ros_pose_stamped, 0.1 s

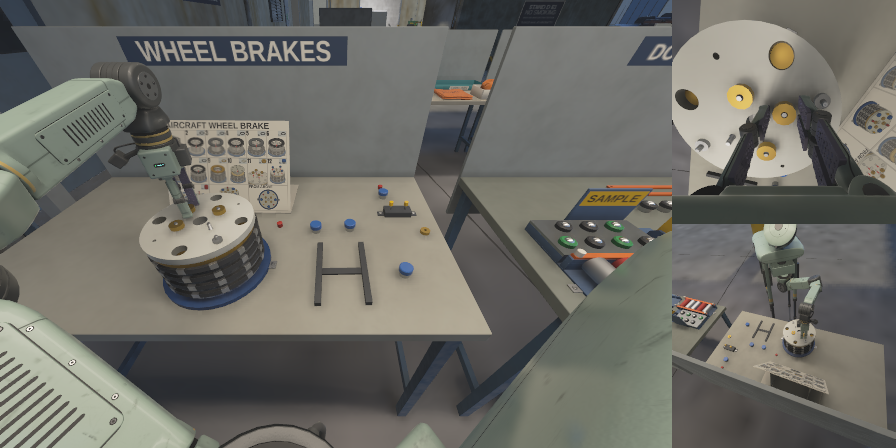R 802 -17 182, 0 0 -100, 98 -22 0, 35. Base. Head -34 40. Camera 226 -48 510, 63 -43 -64, -56 -83 0
pose: {position: {x: 0.8025, y: -0.0171, z: 0.1822}, orientation: {x: -0.780, y: -0.626, z: -0.002, w: 0.002}}
gripper: {position: 0.0354}
base: {forward: 0.0000, left: 0.0000, turn_left: 0.000}
head: {pan: -0.599, tilt: 0.699}

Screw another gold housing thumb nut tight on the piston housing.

pose: {position: {x: 0.8025, y: -0.0171, z: 0.1832}, orientation: {x: -0.619, y: -0.785, z: -0.002, w: -0.002}}
gripper: {position: 0.0245}
base: {forward: 0.0001, left: 0.0002, turn_left: 0.000}
head: {pan: -0.598, tilt: 0.699}
